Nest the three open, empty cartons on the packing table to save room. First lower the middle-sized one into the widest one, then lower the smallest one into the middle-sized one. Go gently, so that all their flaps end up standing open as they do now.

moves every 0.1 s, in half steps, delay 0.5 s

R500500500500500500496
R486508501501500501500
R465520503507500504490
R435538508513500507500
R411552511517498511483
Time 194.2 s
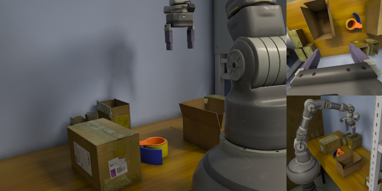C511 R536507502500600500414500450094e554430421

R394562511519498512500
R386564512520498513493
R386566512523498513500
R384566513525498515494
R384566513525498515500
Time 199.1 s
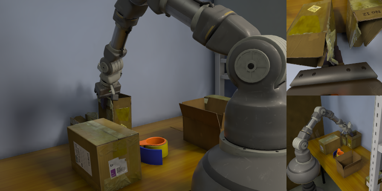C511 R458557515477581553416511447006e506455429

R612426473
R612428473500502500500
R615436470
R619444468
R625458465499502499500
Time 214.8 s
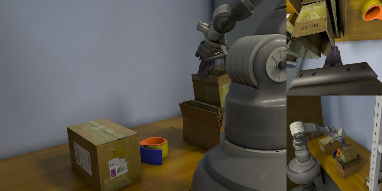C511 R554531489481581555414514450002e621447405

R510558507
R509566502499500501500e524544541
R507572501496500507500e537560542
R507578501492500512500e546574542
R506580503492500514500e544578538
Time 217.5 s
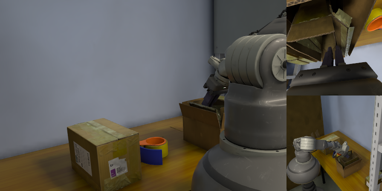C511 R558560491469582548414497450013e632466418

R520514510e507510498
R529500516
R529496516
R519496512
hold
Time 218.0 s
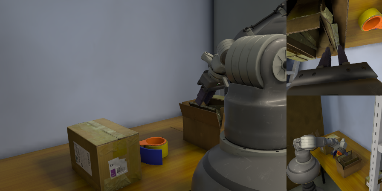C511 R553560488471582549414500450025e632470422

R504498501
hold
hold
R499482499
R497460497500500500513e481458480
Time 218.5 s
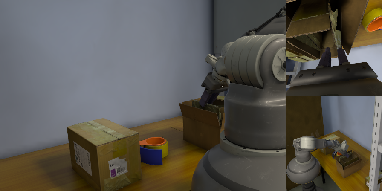C511 R558561491471582549414500450025e632468419

R500430492e464424456
R506408484500500500522e453406433
R512394475e455408410
R514392470e480440400
R514408470
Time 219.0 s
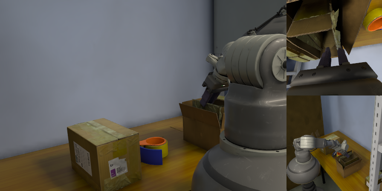C511 R558559491471582550414500450025e631464418

R514428473
R509458484
R504480493
hold
hold
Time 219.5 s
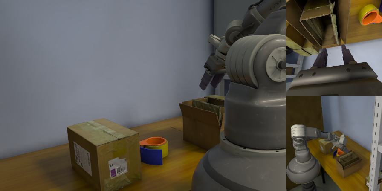C511 R560537486472582550413500450047e624449400

hold
hold
hold
hold
hold
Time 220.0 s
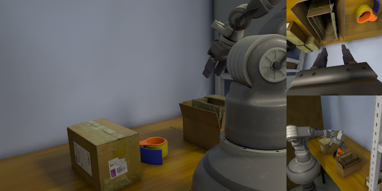C511 R561531484471582550414500450047e627450394

hold
hold
hold
hold
hold
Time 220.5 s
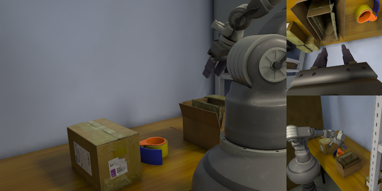C511 R561532484471582550414500450047e627450394

hold
hold
hold
hold
hold
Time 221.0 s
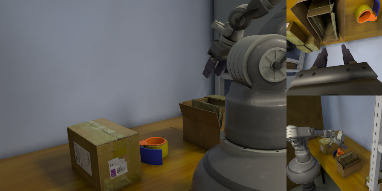C511 R561532484471582550414500450047e627450394

done
